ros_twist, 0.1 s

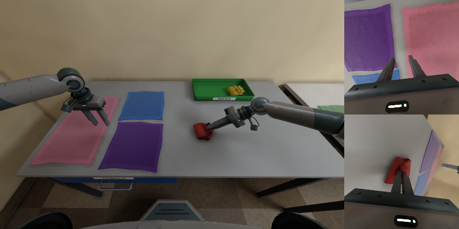R 534 -210 845, 1 74 -67, 0 67 74, 5. L 528 368 902, 0 0 -100, 0 100 0, 50. Base. Head 0 49. Camera 133 0 1421, 66 0 -75, 0 -100 0

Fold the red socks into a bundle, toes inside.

right_twist: {linear: {x: 0.000, y: -0.006, z: 0.006}, angular: {x: 0.00, y: 0.00, z: 0.00}}
right_gripper: {position: 0.011}
left_twist: {linear: {x: 0.000, y: 0.000, z: 0.000}, angular: {x: 0.00, y: 0.00, z: 0.00}}
left_gripper: {position: 0.050}
cmd_vel: {linear: {x: 0.000, y: 0.000}, angular: {z: 0.00}}
head: {pan: 0.00, tilt: 0.00}
